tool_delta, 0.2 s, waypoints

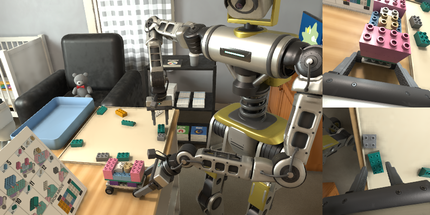R -40 626 1038, 0 100 0, -100 0 1, 45. L -106 664 694, -75 64 13, 18 0 98, 89. Base. Camera 686, -3 47 88, 100 6 0

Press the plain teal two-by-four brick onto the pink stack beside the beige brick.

R500501505500500500500 L499500502500500500481 B500500500
